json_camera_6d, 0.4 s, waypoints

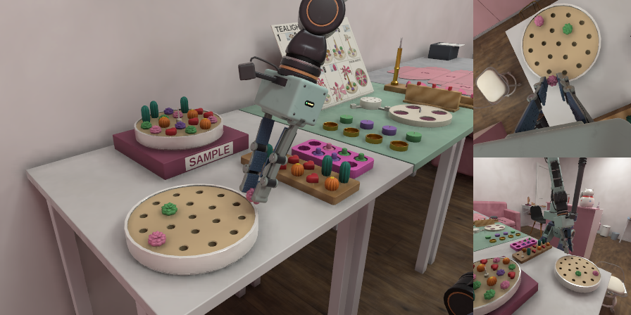R 32 45 619, -33 92 20, -50 -35 79, 25. Camera 377, -2 -91 -41
{"arm": {"position": [0.032, 0.045, 0.619], "rotation": [-0.799, -0.165, -0.578, -0.501, -0.348, 0.792], "gripper": 0.025}}

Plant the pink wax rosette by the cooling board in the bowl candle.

{"arm": {"position": [0.019, 0.051, 0.606], "rotation": [-0.665, -0.461, -0.587, -0.468, -0.356, 0.809], "gripper": 0.019}}
